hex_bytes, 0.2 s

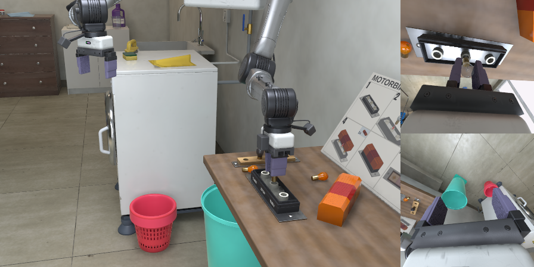R -301 260 1192, 0 100 0, -86 0 51, 94. L 201 454 949, 2 100 -8, 22 -8 -97, 24. Base. Camera 532, 1 35 94, 100 -2 0

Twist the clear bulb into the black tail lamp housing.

8008008008008008000008008058197C4808800D39800800800
